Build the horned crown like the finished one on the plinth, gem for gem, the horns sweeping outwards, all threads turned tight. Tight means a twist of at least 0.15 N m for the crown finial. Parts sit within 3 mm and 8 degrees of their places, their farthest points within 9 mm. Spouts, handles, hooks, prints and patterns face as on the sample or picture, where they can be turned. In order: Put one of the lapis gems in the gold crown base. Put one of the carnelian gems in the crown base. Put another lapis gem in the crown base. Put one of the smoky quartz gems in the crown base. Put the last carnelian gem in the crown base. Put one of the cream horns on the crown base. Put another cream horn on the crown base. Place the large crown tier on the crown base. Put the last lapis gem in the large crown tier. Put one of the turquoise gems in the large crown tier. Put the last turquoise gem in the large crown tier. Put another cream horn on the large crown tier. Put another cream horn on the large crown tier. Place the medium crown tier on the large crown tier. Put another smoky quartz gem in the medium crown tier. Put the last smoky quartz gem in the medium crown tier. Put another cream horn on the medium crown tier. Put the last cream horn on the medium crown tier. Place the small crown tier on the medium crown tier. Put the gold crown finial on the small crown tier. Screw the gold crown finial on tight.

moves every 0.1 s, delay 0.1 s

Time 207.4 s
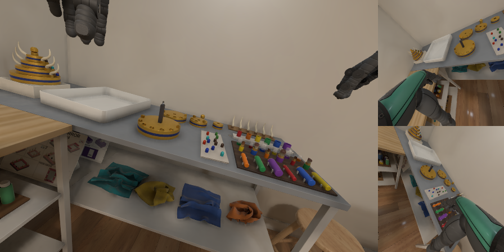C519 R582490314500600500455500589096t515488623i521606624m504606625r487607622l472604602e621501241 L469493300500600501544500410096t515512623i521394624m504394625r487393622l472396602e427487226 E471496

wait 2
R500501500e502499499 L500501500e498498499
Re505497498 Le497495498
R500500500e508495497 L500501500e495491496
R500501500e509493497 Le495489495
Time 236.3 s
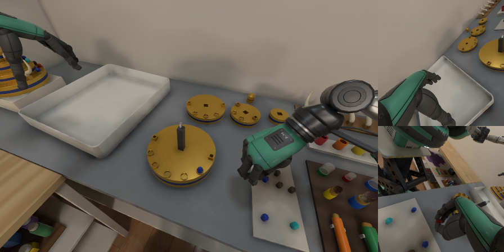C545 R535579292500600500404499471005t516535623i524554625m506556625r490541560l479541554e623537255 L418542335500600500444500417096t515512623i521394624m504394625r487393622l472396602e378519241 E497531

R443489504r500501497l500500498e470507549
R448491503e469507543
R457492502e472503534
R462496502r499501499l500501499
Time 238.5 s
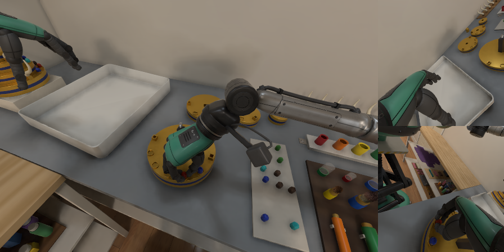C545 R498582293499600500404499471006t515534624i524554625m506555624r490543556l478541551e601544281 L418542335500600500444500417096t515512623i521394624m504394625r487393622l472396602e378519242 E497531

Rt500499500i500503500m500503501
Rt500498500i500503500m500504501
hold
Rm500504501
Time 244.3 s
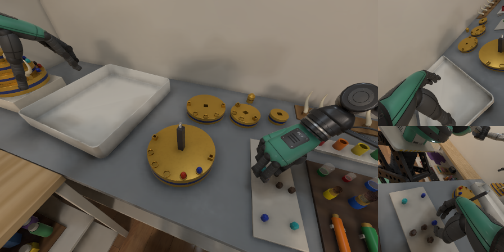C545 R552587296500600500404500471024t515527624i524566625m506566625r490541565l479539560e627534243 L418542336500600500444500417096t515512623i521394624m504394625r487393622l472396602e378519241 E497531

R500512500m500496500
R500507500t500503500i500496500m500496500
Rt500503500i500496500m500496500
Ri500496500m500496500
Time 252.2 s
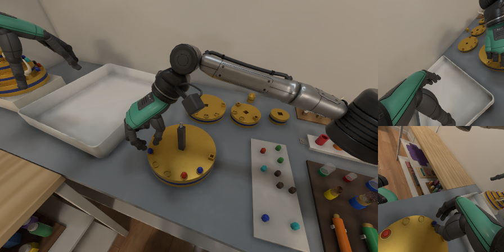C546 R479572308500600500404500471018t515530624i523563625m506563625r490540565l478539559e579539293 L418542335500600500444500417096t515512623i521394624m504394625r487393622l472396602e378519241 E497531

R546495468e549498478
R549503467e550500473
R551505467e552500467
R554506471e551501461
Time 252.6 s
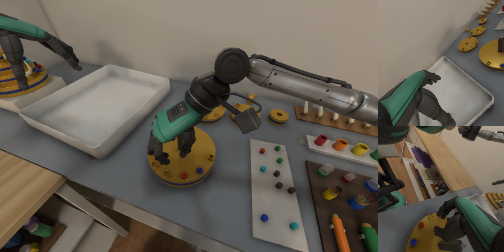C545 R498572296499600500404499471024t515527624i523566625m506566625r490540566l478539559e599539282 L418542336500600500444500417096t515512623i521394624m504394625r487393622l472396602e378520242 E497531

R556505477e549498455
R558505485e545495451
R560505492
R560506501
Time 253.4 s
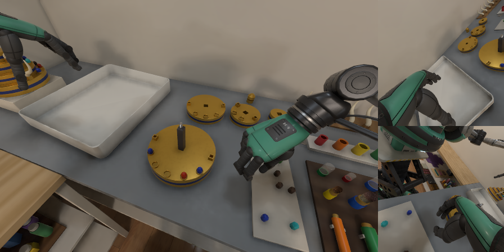C545 R542576293499600500404499471024t515527624i523566625m506566625r490540566l478539559e625535250 L418542336500600500444500417096t515512623i521394624m504394625r487393622l472396602e378520241 E497531

R552515518
R541518514
R524519508
R510516504
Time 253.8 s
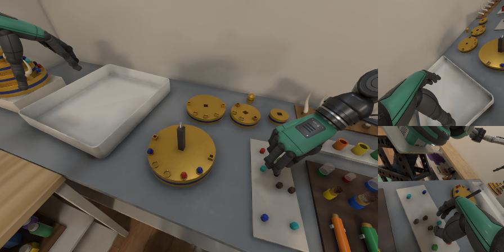C545 R561583300499600500404499471024t515527624i523566625m506566625r490540566l478539559e628533241 L418542336500600500444500417096t515512623i521394624m504394625r487393622l472396602e378519241 E497531

hold
R500502500
hold
hold
hold
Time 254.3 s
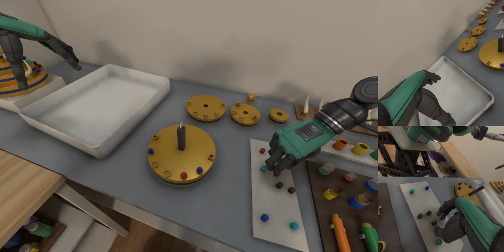C545 R562585301500600500404500471024t515527624i523566625m506566625r490540566l478539559e628533241 L418542336500600500444500417096t515512623i521394624m504394625r487393622l472396602e378519241 E497531

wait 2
R500505500
R500511500t500502500i500498500m500498500
R500514500t500505500i500495500m500496500
R500512500
R500507500t500504500i500495500m500496500
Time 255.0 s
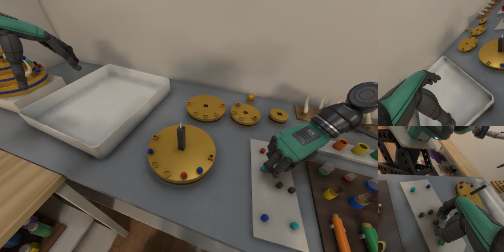C545 R562589301500600500404500471019t515530624i523563625m506564625r490540566l478539559e628534242 L418542336500600500444500417096t515512623i521394624m504394625r487393622l472396602e378519241 E497531

Rt500504500i500495500m500496500
Ri500495500m500496500
Rt500504500i500495500m500496500
Rt500499500i500498500m500496500
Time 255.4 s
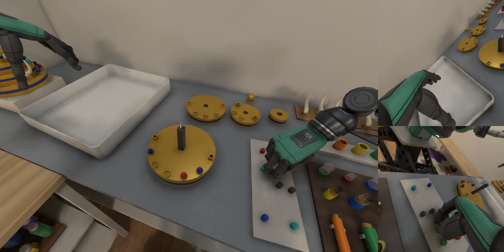C545 R562591301500600500404500471011t515534624i523558626m506560625r490540566l478539559e628534242 L418542336500600500444500417096t515512623i521394624m504394625r487393622l472396602e378519241 E497531

Ri500500499m500496500
Rt500501500i500498499m500501500
Rt501507498i500496499m500500499r500500499
Rt501511497i499494499m500499499r500500497l501500497
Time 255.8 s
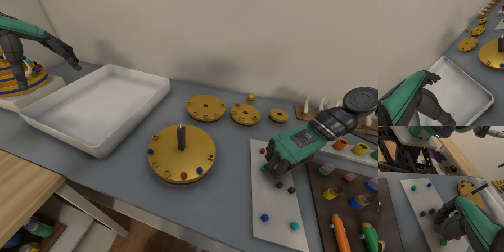C545 R562591301500600500404500471009t515533625i524557625m506557625r490540566l478539559e628534242 L418542336500600500444500417096t515512623i521394624m504394625r487393622l472396602e378519241 E497531

R500495500i499495499m500497499
R500488500t500507498m500496498r500500497
R498476500i499495498r500500497l501500498
R494463499l501501498
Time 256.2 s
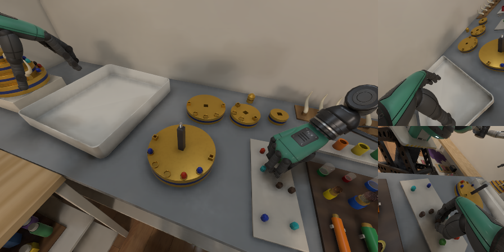C545 R562589301500600500404500471006t515536624i524556626m506557625r490540563l479539557e628534241 L418542336500600500444500417096t515512623i521394624m504394625r487393622l472396602e378519241 E497531

R485457499m500497499r500500497l500500498
R471460498r500500497l500500498
R462471498t501508498l500500498e494500522
R460484498t501507498r500501498l500501498
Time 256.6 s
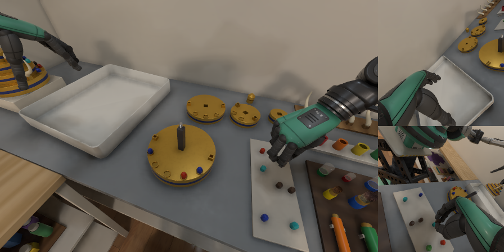C545 R556574300500600500404500471005t515536624i524555625m506557625r490540560l479540554e627533245 L418542336500600500444500417096t515512623i521394624m504394625r487393622l472396602e378520242 E497531

R461494498r500501498
R461500497l500501499
R458501497r500501499l500501499
R452502497
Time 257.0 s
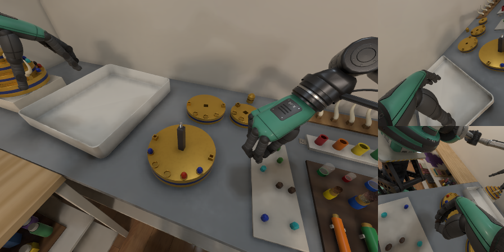C545 R538570299500600500404500471005t515536624i524555625m506557625r490541557l478541552e621535258 L418542336500600500444500417096t515512623i521394624m504394625r487393622l472396602e378519241 E497531

R446502497
R444502497t501508498r499501499e472506538
R449502497t501509497i499495498m500496498e472503534
R456501497t501510497i498494498r500501499e474502528
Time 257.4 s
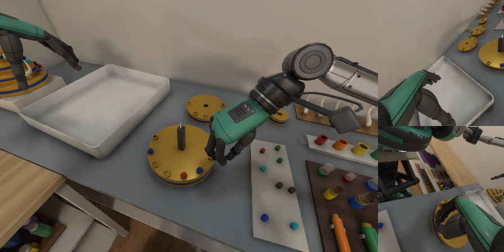C545 R516571298500600499404500471005t515536624i524555625m506557625r490542557l478542551e610538273 L418542336500600500444500417096t515512623i521394624m504394625r487393622l472396602e378519241 E497531

R461502497r500501499e474503525
R461502498e473502523
R460507498
R457511498
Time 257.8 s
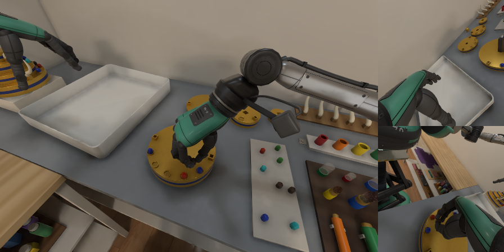C545 R500572296500600499404500471005t515536624i523556625m507557625r490543556l478542551e598539283 L418542336500600500444500417096t515512623i521394624m504394625r487393622l472396602e378519241 E497531

R465516497
R479518498501500501500
R493515500
R499508500t501506498i499495498m499497499
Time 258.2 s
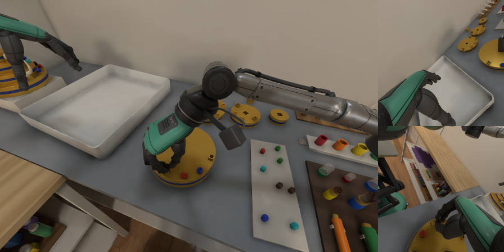C545 R488578295500600500404500471005t515536624i523556625m507557625r490543556l478542551e591543287 L418543336500600500444500417096t515512623i521394624m504394625r487393622l472396602e378520241 E497531

hold
hold
Rm500498499
hold
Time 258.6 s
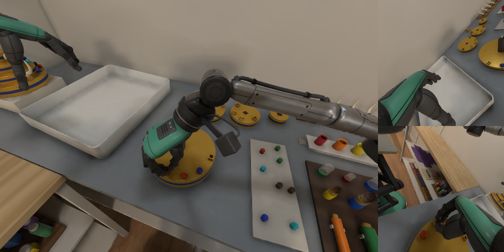C545 R488579296499600500404499471005t515535624i523555625m506556625r490543556l478542551e591543287 L418543336500600500444500417096t515512623i521394624m504394625r487393622l472396602e378520241 E497531

hold
hold
R501503499
R501507499
R500508499t501507498
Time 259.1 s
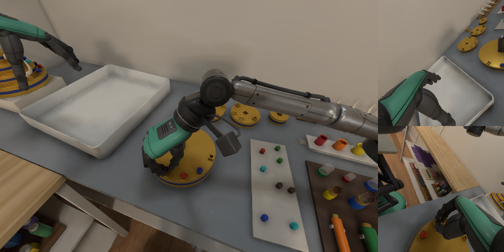C545 R488580296499600500404499471006t515536624i523555625m506556625r490543556l478542551e591543287 L418543336500600500444500417096t515512623i521394624m504394625r487393622l472396602e378520241 E497531

R500506499t501508498i499495498
R500505499
R500505500t500506498i499496498
R500503500t500502500i500499500m500499500
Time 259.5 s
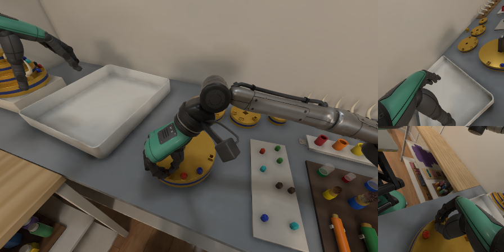C545 R488583295499600500404499471005t515536624i523555625m506556624r490543556l478542551e591545286 L418543336500600500444500417096t515512623i521394624m504394625r487393622l472396602e378520242 E497531

R500501500t500499500i500501500m500501500
R500500500t500499500i500502500m500502500
Rt500498499i500502500m500503500
Rt500498499i500503500m500504500
Rt500497500i500503500m500504501
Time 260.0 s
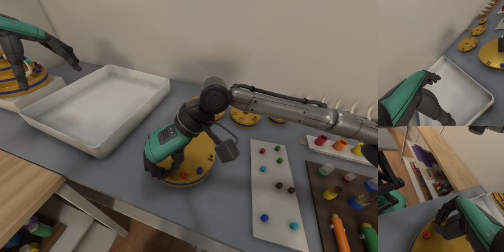C545 R488583295499600500404499471009t515533624i524557625m506557624r490543556l478542551e591545286 L418543336500600500444500417096t515512623i521394624m504394625r487393622l472396602e378520241 E497531

Rt500499500m500504501
Ri500503500r500499502l500499502
Ri500503500r500497503l500499504
R501496500i500502500r500498506l500499503
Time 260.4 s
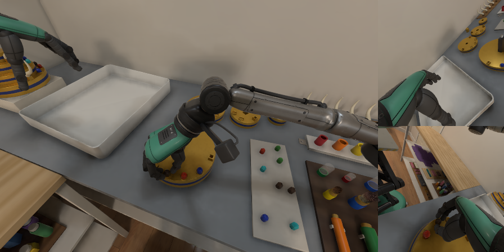C545 R488583295499600500404499471015t515532624i524561625m506562625r490542557l478541552e591545286 L418543336500600500444500417096t515512623i521394624m504394625r487393622l472396602e378520241 E497531

R501491500r500499504l501499505
R501490500t500503501i500496501m500496501r500500507l501499505e501492501
R501493500
Rt500503500i500496500m500496500
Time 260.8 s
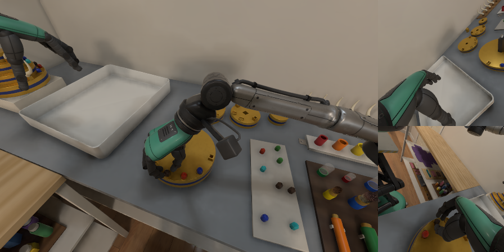C545 R488580296499600500404499471013t515533624i524561626m506561626r490540564l479539558e591543287 L418543336500600500444500417096t515512623i521394624m504394625r487393622l472396602e378520241 E497531

R500499500t500503499i500497499r500500501
Rt501507498i499495498m500496498r500500498l500500498
Rt500503500i500498500m500497500r500501500l500499500
Rt500501500i500499500m500499500r500501500
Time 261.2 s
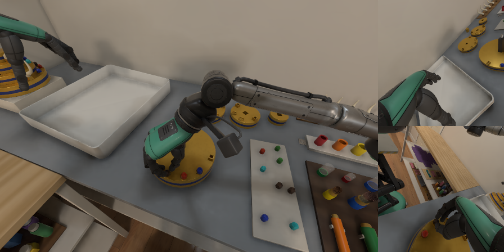C545 R488580296499600500404499471003t515538623i523555625m506556625r490540565l478539558e591543287 L418543336500600500444500417096t515512623i521394624m504394625r487393622l472396602e378520241 E497531

Rt500504499i500498499m500498499r500500498l501500499
R500501500t500498500i500501500m501500500r500500501l501500501
R500503500t500502500i500499500m500498500r500499500l500501500
R500505499t500505499i500498500m500497499r500500498l500501498
R501508499t500504499i500498499m500498499l500500497
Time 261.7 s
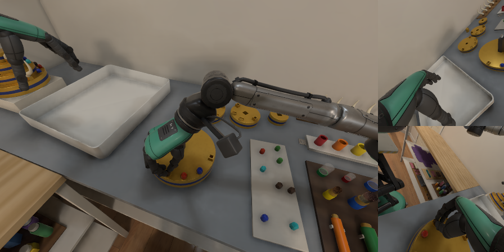C545 R488581296499600500404499471000t515539623i523555625m506555625r490540565l479539559e591543287 L418543336500600500444500417096t515512623i521394624m504394625r487393622l472396602e378520242 E497531

R502509499m500498499l501500498
R502505499t500500499i500502500m500500499r499500500l501500500
R501499499t500494501i500505501m500504500r500500502l500500502
R500487499t500491501i501508501m500506500
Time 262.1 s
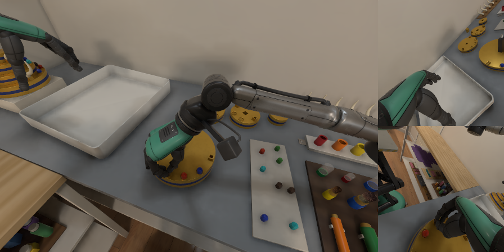C545 R488582296499600500404499471000t515540623i524554624m506556625r490540563l479539556e592544287 L418543336500600500444500417096t515512623i521394624m504394625r487393622l472396602e378520242 E497531

R502476500t500493502i500506501r500500502
R515470505500502500500t500491501i500508501m500507501r500500502l500500502
R531473510500504500500i500505500
R544483515500505500500m500504500
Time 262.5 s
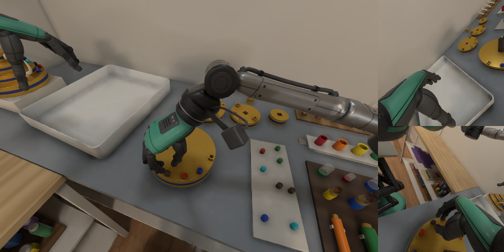C545 R492573297499600500404499472019t515530624i524564626m506564625r490540566l478539559e596540285 L418543336500600500444500417096t515512623i521394624m504394625r487393622l472396602e378520242 E497531

R551493517500505500500e536494474
R554499517500505500500e536495470
R553499517500506500500e532495469
R553499517500506499500e528496469
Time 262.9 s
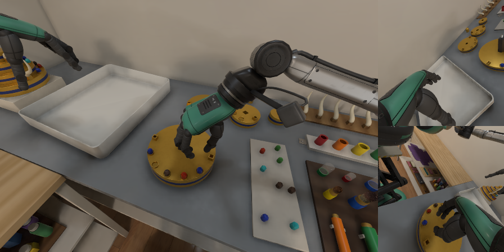C545 R510569303499600501402499479024t515527624i524566625m506566625r490540566l478539560e607538276 L418542335500600500444500417096t515512623i521394624m504394625r487393622l472396602e378519241 E497531

R553499517499506499500e524495471
R551500516499505499500
R547499516500505500500
R540500513500504500500
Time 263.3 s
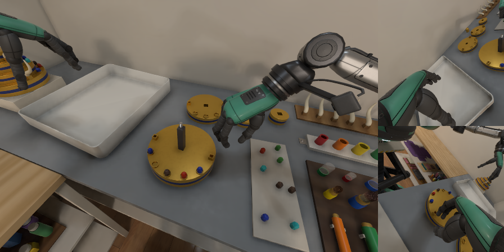C546 R533569311499600500401499487024t515527624i524566625m506566625r490540566l478539560e619535261 L418542335500600500444500417096t515512623i521394624m504394625r487393622l472396602e378519241 E497531

R535501511500504499500
R537507512500504499500
R540514514500504499500
R536526512499504500500
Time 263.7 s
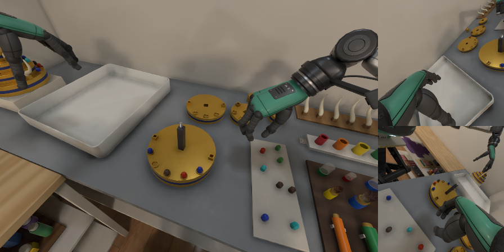C546 R549570316499600501400499493024t515527624i524566625m506566625r490540566l478539560e623535255 L418542335500600500444500417096t515512623i521394624m504394625r487393622l472396602e378519241 E497531

R526534508
R513533504
R504525501
R500513500
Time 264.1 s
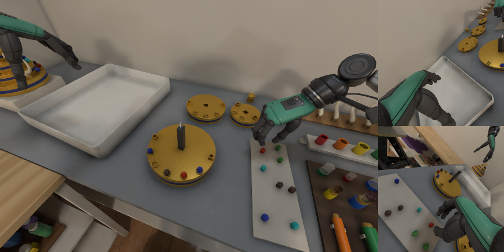C546 R557581319499600500400499496024t515527624i524566625m506566625r490540566l478539560e624537252 L418542335500600500444500417096t515512623i521394624m504394625r487393622l472396602e378519241 E497531

hold
hold
hold
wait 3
R500506499
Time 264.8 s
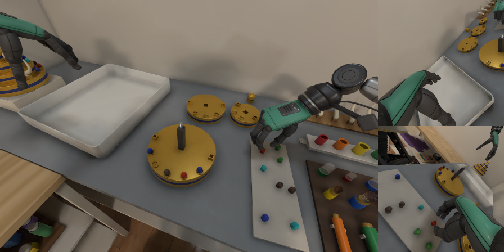C546 R557585319499600500400499496024t515527624i524566625m506566625r490540566l478539560e624537252 L418542335500600500444500417096t515512623i521394624m504394625r487393622l472396602e378519241 E497531

R500511499501501500500t500504500i500498500m500498500
R500514499t500506500i500495500m500495500
R500512500e500499500
R500508500t500505500i500495500m500495500
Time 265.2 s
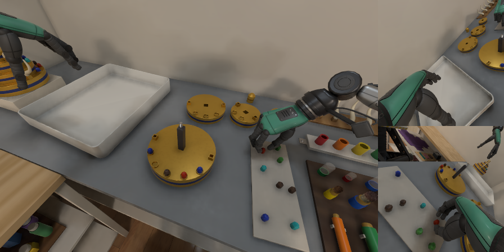C546 R557589319499600501400499497017t515531624i524563625m506563625r490540566l478539560e624538251 L418542335500600500444500417096t515512623i521394624m504394625r487393622l472396602e378519241 E497531

Rt500505500i500495500m500495500
Ri500495500m500495500
Rt500505500i500495500m500495500
Rt500500499i499500500m500498500
